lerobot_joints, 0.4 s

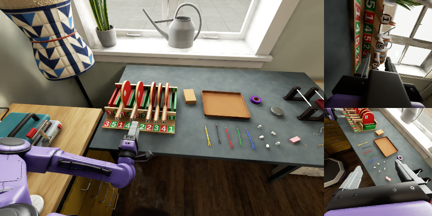R joints 143 105 66 94 89 104 -113, 446 -492 321, 53 60 -60, 85 -33 41, 94. L joints 62 59 67 128 -79 106 -9, 486 210 86, 100 9 0, 0 0 100, 44. Torso joints 783. Camera 128 16 638, 67 13 -73, 20 -98 0
{"right_j1.pos": 143.1, "right_j2.pos": 105.1, "right_j3.pos": 66.2, "right_j4.pos": 94.5, "right_j5.pos": 89.4, "right_j6.pos": 104.0, "right_j7.pos": -113.0, "right_grip.pos": 100, "left_j1.pos": 61.9, "left_j2.pos": 58.9, "left_j3.pos": 66.7, "left_j4.pos": 127.6, "left_j5.pos": -78.9, "left_j6.pos": 106.2, "left_j7.pos": -8.8, "left_grip.pos": 47, "t1.pos": 783.0}

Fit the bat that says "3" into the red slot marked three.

{"right_j1.pos": 143.2, "right_j2.pos": 105.2, "right_j3.pos": 66.2, "right_j4.pos": 94.6, "right_j5.pos": 89.4, "right_j6.pos": 104.0, "right_j7.pos": -112.9, "right_grip.pos": 100, "left_j1.pos": 59.3, "left_j2.pos": 42.3, "left_j3.pos": 71.8, "left_j4.pos": 120.8, "left_j5.pos": -78.7, "left_j6.pos": 116.0, "left_j7.pos": -20.2, "left_grip.pos": 47, "t1.pos": 783.4}
